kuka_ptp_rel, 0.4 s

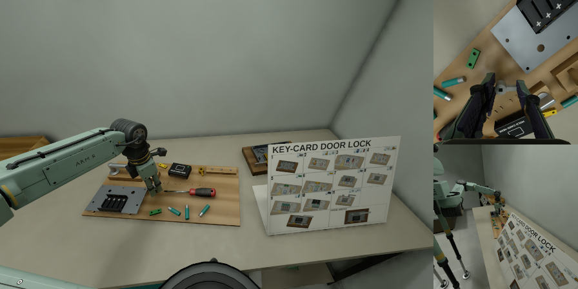R joints -84 110 96 116 -105 -76 -159, 621 188 826, 0 0 -100, 78 63 0, 35. Torso joints 612. Base. Camera 239 -9 1349, 74 -8 -66, -10 -99 0

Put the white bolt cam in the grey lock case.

PTP_REL {A1 3.47, A2 -0.91, A3 -3.14, A4 -0.28, A5 -0.30, A6 -3.52, A7 19.35}
GRIP(25.9)
SET_torso({t1 -1.3})
